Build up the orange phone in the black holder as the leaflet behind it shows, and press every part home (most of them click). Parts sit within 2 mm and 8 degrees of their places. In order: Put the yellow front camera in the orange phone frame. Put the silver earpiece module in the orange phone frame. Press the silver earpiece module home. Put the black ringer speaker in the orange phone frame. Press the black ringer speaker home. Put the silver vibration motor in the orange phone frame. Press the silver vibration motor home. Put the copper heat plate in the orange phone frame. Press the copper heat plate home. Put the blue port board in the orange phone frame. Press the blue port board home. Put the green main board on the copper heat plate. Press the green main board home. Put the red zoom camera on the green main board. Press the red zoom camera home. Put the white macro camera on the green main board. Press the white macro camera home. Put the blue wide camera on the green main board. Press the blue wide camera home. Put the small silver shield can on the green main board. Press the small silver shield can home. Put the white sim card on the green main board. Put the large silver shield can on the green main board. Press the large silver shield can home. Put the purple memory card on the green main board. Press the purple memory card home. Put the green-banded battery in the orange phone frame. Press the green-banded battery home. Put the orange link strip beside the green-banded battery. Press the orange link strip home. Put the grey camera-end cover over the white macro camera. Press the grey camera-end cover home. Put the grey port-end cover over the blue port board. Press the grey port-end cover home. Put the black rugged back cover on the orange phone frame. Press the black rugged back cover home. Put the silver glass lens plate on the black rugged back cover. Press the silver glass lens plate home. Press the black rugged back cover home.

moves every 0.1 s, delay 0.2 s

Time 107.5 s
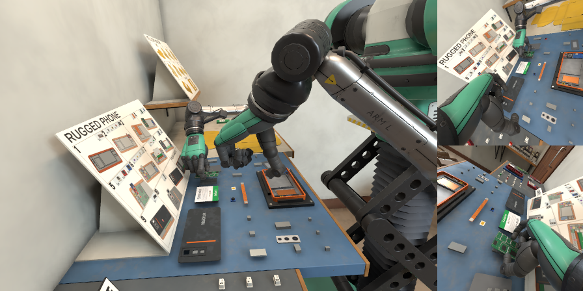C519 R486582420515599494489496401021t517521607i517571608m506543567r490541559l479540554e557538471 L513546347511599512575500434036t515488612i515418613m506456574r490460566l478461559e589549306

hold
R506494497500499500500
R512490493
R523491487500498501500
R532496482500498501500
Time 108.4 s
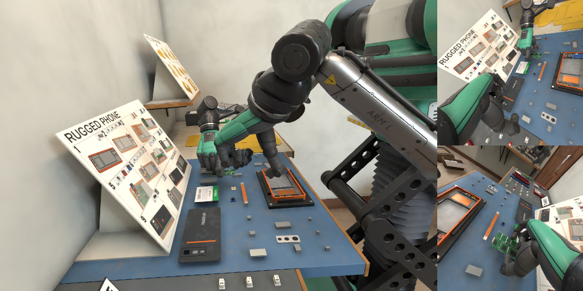C519 R504579411513599496494497400021t517521607i517571608m506543567r490541559l479540554e568545475 L513546347511599512575500434036t515488612i515418613m506456574r490460566l478461559e589549306

R550500472501497501500
R549501473501497501500
R544500476501497501500
R538500479500497501500
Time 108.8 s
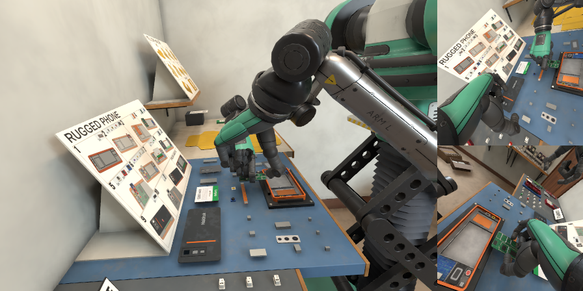C519 R524580400511599498499498400021t517521607i517571608m506543567r490541559l479540554e578550477 L513546347511599512575500434036t515488612i515418613m506456574r490460566l478461559e589549306

R529501483500498501500
R523503487500498500500
R515505492
R509505495
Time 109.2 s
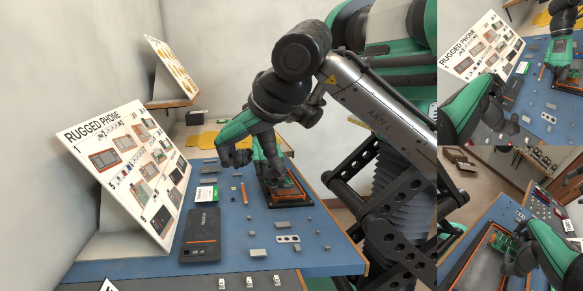C519 R537580393509600499502499400021t517521607i517571608m506543567r490541559l479540554e584552477 L513546347511599512575500434036t515488612i515418613m506456574r490460566l478461559e589549306

R504504498
hold
hold
R500500500
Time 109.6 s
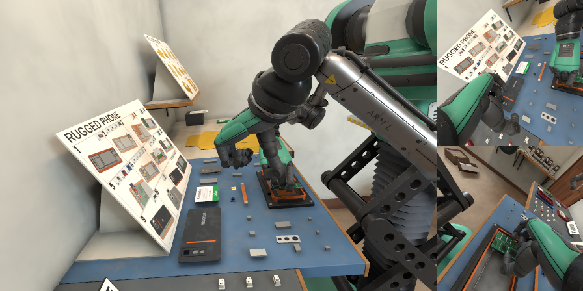C519 R540582392510600499503499400021t517521607i517571608m506543567r490541559l479540554e585552477 L513546347511599512575500434036t515488612i515418613m506456574r490460566l478461559e589549306

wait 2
R500503499501500501500
R500506498501500502500
R500507498
R500506499501500501500
hold
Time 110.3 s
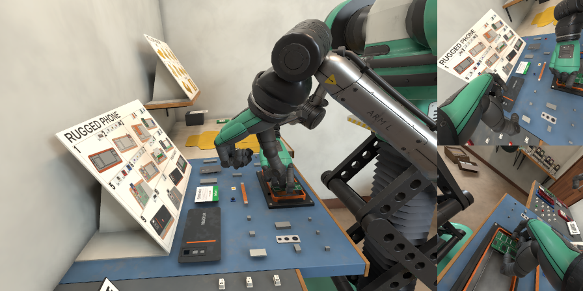C519 R540584392508600500503500400021t517521607i517571608m506543567r490541559l479540554e585553477 L513546347511599512575500434036t515488612i515418613m506456574r490460566l478461559e589549306

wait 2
Rt499501499i500498499
Rt501500500i500499500
Rt500499500i500501500
Rt500498500i500502500
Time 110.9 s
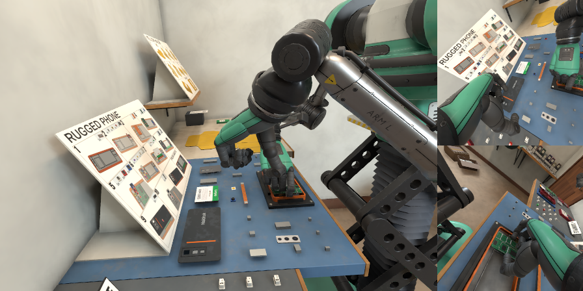C519 R540585392508600501503501400021t517521607i517571608m506543567r490541559l479540554e585553477 L513546347511599512575500434036t515488612i515418613m506456574r490460566l478461559e589549306

Rt499497500i500503500
Ri499504500m500500502r500500501l500500501
Rm500500504r500500502l500500502
Rm500500505
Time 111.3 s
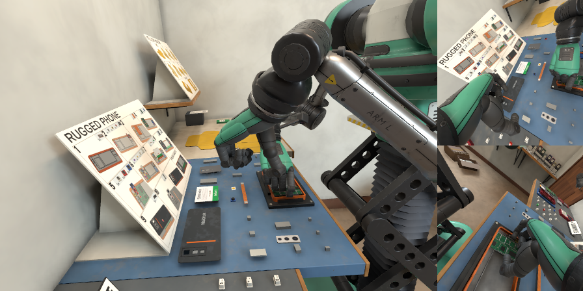C519 R540585392508600501503501400025t517519607i517573608m506543567r490541559l479540554e585553477 L513546347511599512575500434036t515488612i515418613m506456574r490460566l478461559e589549306

R500499500m500500504r500500502l500500502
R500497500r500500502
R500494500r500500502l500500502e501501498
R500492500m500500501r500500502
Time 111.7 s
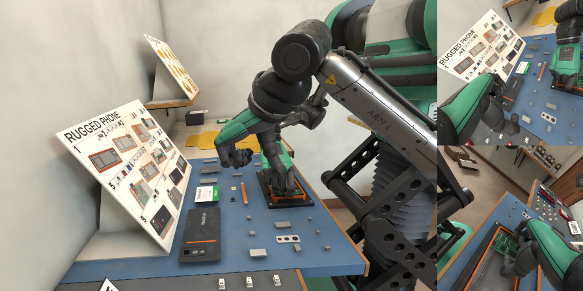C519 R540585392508600501503501400026t517518607i516575608m506543573r490541562l478540556e585553477 L513546347511599512575500434036t515488612i515418613m506456574r490460566l478461559e589549306

R501494500r500500502
Rl501500501
R500499500r500500501
Rm500500501r500499501
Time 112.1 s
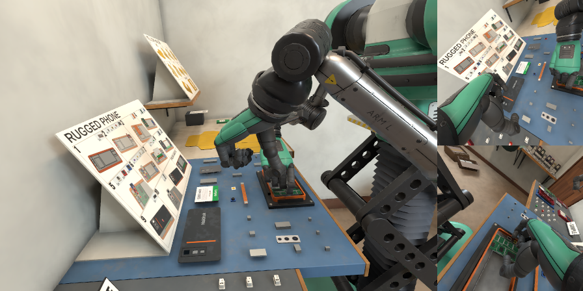C519 R540582392507600501503500400026t517518607i516575608m506543574r490541565l478540558e585553476 L513546346511599512575500434036t515488612i515418613m506456574r490460566l478461559e589549306

Rl500499501
R501499504502500501500t498495503i499505503
R502498511505500503500t498494505i499506505
R502498515507500504500i499505504
R502499516508500504500
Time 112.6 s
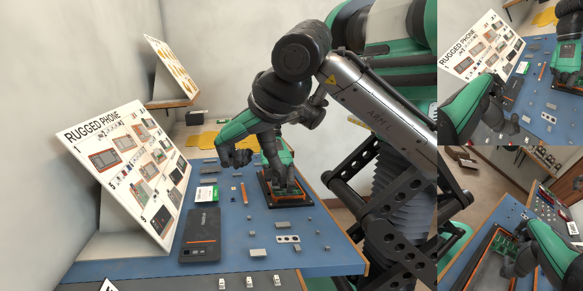C519 R540582393506600504503504400032t515514610i515580611m506543574r490540566l478539559e585552477 L513546346511599512575500434036t515488612i515418613m506456574r490460566l478461559e589549306

R502500514507500503500
R502502511506500502500
R501502506504500502500
hold
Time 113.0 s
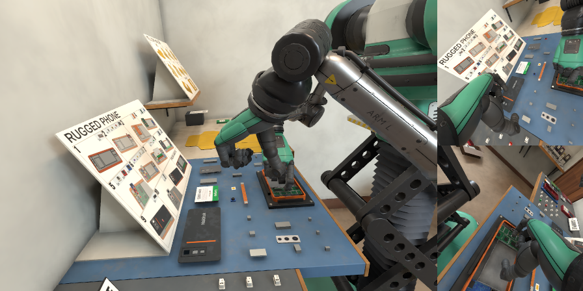C519 R540582400501599513502513401036t515512612i515582613m506543574r490540566l478539559e585551481 L513546347511599512575500434036t515488612i515418613m506456574r490460566l478461559e589549306

hold
hold
R500501500
R500504500
R500507500
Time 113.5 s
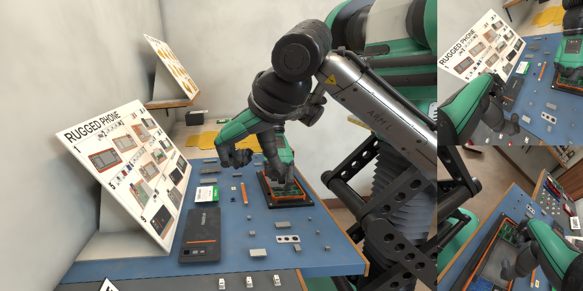C519 R540582400500599515502515401035t515512612i515582613m506543574r490540566l478539559e585551481 L513546347511599512575500434036t515488612i515418613m506456574r490460566l478461559e589549306

R500508501
R501509501
R501509502i500503502
R501510502
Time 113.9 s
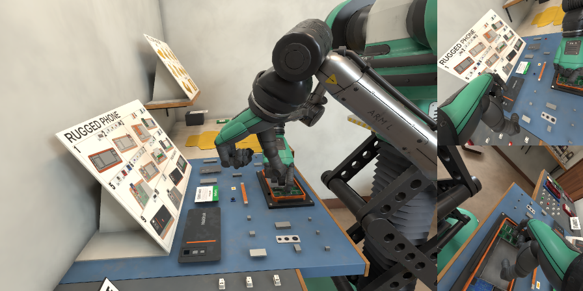C519 R540583400499599513502513401034t515512612i515579611m506543574r490540566l478539559e586551481 L514546346511599512575500434036t515488612i515418613m506456574r490460566l478461559e589549306

R501510503
R501510503i499505504
R501510503i499506505
R501511503i499507505
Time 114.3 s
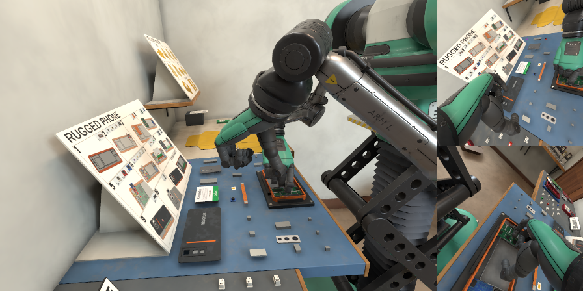C519 R540584399499599512502512401034t515512612i515578610m506543574r490540566l478539559e586551481 L514546346511599512575500434036t515488612i515418613m506456574r490460566l478461559e589549306

Ri499508506
Ri499509506
Ri499510506
Ri499511506
R499505505t502506494i501499498
R497493508503502498500t502511494i501492497
R491486516502505498500t502511496i502490497
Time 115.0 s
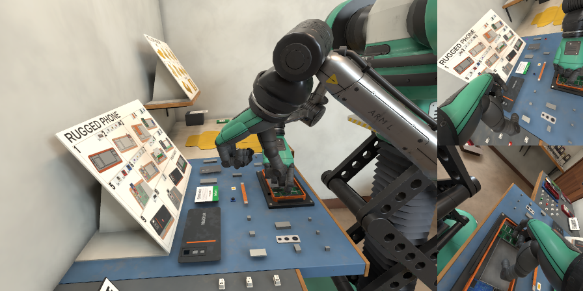C519 R540584399499599511502511401034t515512612i515578611m506543574r490540566l478539559e586551482 L514546347511599512575500434036t515488612i515418613m506456574r490460566l478461559e589549306

R483484526500508498500t501510499i501492498
R477492538499511498500t501508500i501494499
R472497546498514497500i501494500
R469500550497515497500t500504500
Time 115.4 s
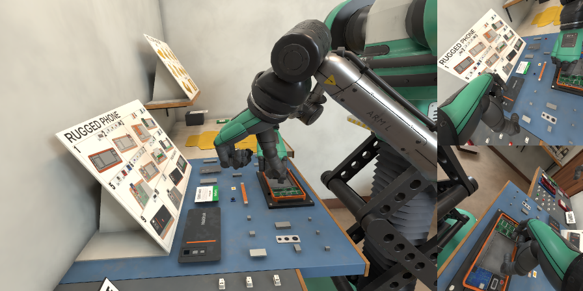C519 R535579407503599513494513401016t517525607i517569608m506543574r490540566l478539559e586548486 L513546346511599512575500434036t515488612i515418613m506456574r490460566l478461559e589549306

R467500551497515498500t499496499i500499499
R468501551497515498500t500498499i500496498m500500497r500501498l501500498e506492514
R468500550497515498500t501501500i500498500m500501500r500500501l501500500
R469500550496515498500r500500501
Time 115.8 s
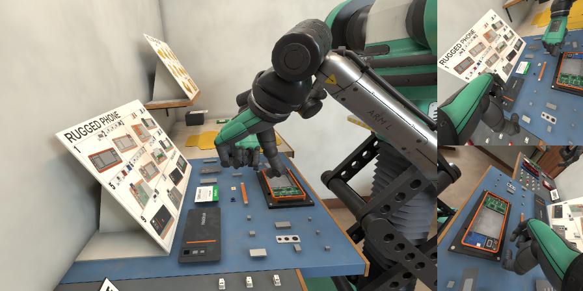C519 R522579427508599507474509404011t517528606i518565607m506543574r490540566l478539559e589544494 L513546347511599512575500434036t515488612i515418613m506456574r490460566l478461559e589549306

R469500551496515498500t500501500m500500501l500500501
R470501549496514499500t500502499i501497499m500500499r500500499l500500499
R471501546497513499500t500501500i499500500m500499500r500500499l500500501
R475503540498512499500t500501500i500499500l501500500
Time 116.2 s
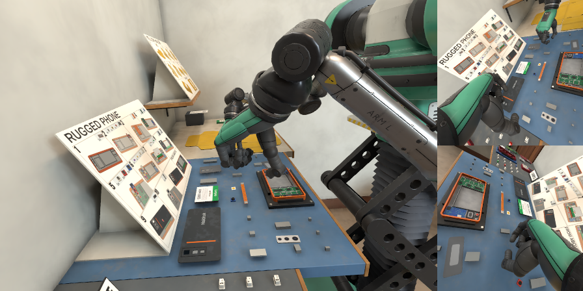C519 R509579447512599499454505411009t518530606i518563608m506544574r490540566l479539559e589541498 L513546347511599512575500434036t515488612i515418613m506456574r490460566l478461559e589549306

R481507531498510499500i500501500m500500501r500500501l500500501
R488511520498508500500i500501500
R494513509499505500500
R499512503500503500500
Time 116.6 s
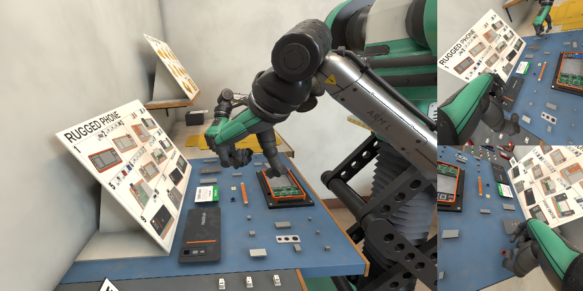C519 R499581461513599493441502419007t518531606i518562608m507543574r490540566l479539560e586540498 L513546347511599512575500434036t515488612i515418613m506456574r490460566l478461559e589549306

hold
hold
hold
hold
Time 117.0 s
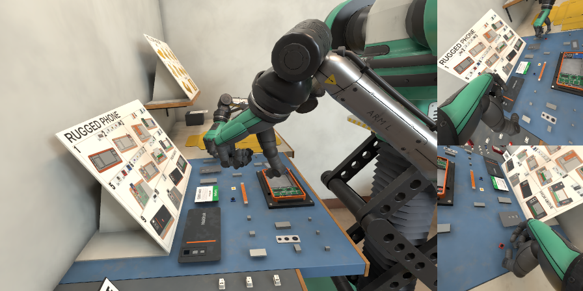C519 R498584463513599491438501422007t518531606i518563608m507543574r490540566l478539560e587541498 L513546347511599512575500434036t515488612i515418613m506456574r490460566l478461559e589549306

hold
hold
R501500499
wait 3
R503504497500501501500
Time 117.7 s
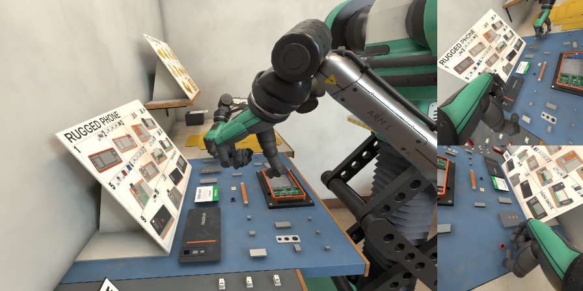C519 R499584462513599492438501422007t518531606i518563608m507543574r490540566l478539560e587541498 L513546347511599512575500434036t515488612i515418613m506456574r490460566l478461559e589549306

R506507495499501501500
R507509494
R505507495
R503507497
R501506499
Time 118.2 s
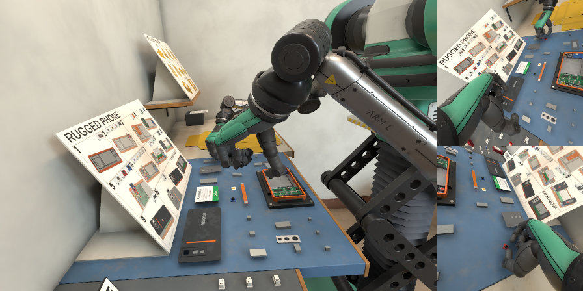C519 R501587460512599491437500422007t518531606i518563608m507543574r490540566l478539560e590542497 L513546347511599512575500434036t515488612i515418613m506456574r490460566l478461559e589549306

R500504500
hold
hold
hold
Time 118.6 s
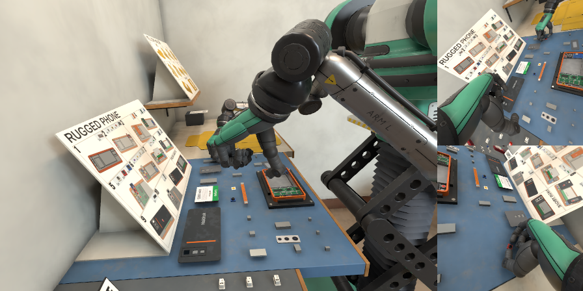C519 R501589460512599491437500422007t518531606i518563608m507543574r490540566l478539560e590542497 L513546347511599512575500434036t515488612i515418613m506456574r490460566l478461559e589549306

Rt500505500i501495500
hold
Ri500495500
Ri500495500
Rt500497500i500499500
Rt500499499i500498499m500500498r500500498l501500498
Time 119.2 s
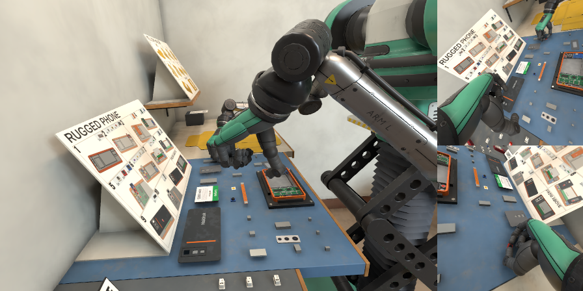C519 R501589460512599491437500422001t518535606i518558608m507543574r490540566l478539560e590542497 L513546347511599512575500434036t515488612i515418613m506456574r490460566l478461559e589549306

R500499500i500499498m500500497r500500497l501500497
R500497500t500503499i500498499m500500497r500500497
R500493500m500500497r500500497l500500498
R500491500m500500497r500501498l500501498
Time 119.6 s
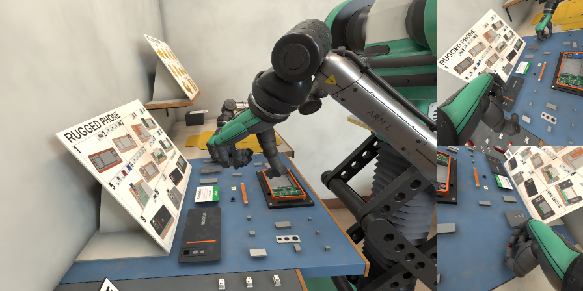C519 R501589460512599491437500422002t518533606i519557607m507544572r490540564l479539558e590542497 L513546347511599512575500434036t515488612i515418613m506456574r490460566l478461559e589549306

R500489500i500497499r500501498
R500488500500501500500
R500489500
hold
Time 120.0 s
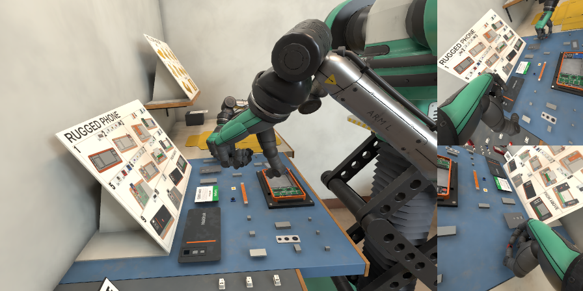C519 R501585460512599491437500422001t518534606i518557608m507544569r490541561l479540556e590542498 L513546347511599512575500434036t515488612i515418613m506456574r490460566l478461559e589549306

hold
hold
R503495495500498500500
R506490488500495500500
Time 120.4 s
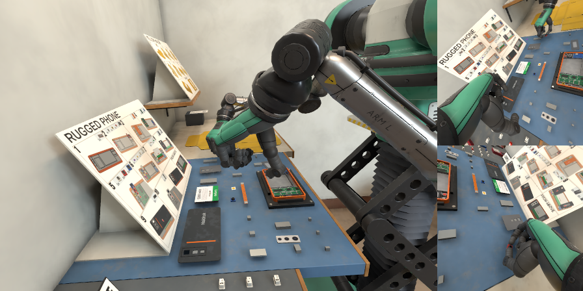C519 R501583460512599491437500423001t518534606i518557608m507544569r490541561l479540555e590541498 L513546347511599512575500434036t515488612i515418613m506456574r490460566l478461559e589549306

R511491478500493500500
R515495469500491500500
R520498459500489500500
R522499453500487500500
